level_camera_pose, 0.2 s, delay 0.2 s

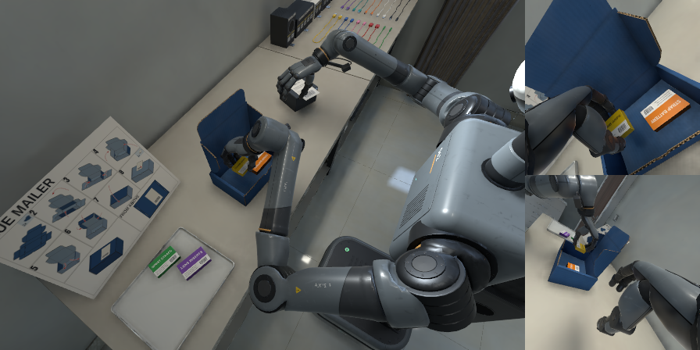R 88 610 742, -34 93 -16, -85 -37 -37, 62, tips 17 8 124, 27 86 125, 6 87 125, -16 86 121. L -89 658 478, -7 99 -11, 79 -1 -61, 40, tips 17 -17 124, 26 -73 125, 6 -73 124, -15 -72 121. Base. Camera 1565, -3 84 55, 100 4 0
R522652436466593484415463463062t500500500i500500500m500500500r500500500 L478664369493599489579499439040t500500500i500500500m500500500r500500500 B500500500

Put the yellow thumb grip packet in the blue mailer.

R522652435466593484415463463063m500499500 L477670369493599490579499439025t501484497i499509498m500504499r500502499
